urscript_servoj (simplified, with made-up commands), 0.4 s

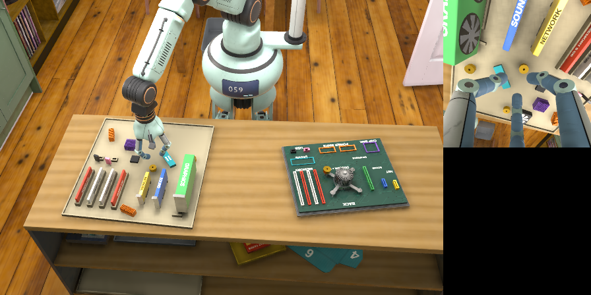R joints 26 43 81 3 53 74, 531 -255 107, 0 1 -100, -19 -98 -1, 35, tips 0 -26 147, 22 13 147, -22 13 147. Torso joints 320. Base. Camera 1474 85 1176, -67 -9 -74, -8 100 -4
servoj([0.4505, 0.7470, 1.4129, 0.0521, 0.9203, 1.2829])
rq_move(192)
set_thumb([0.000, -0.026, 0.147])
set_index([0.022, 0.013, 0.147])
set_middle([-0.022, 0.013, 0.147])
set_torso([0.320])
set_base([0.000, 0.000, 0.0000])

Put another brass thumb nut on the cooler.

servoj([0.4737, 0.8489, 1.3877, 0.0571, 0.8448, 1.2733])
set_middle([-0.023, 0.013, 0.147])
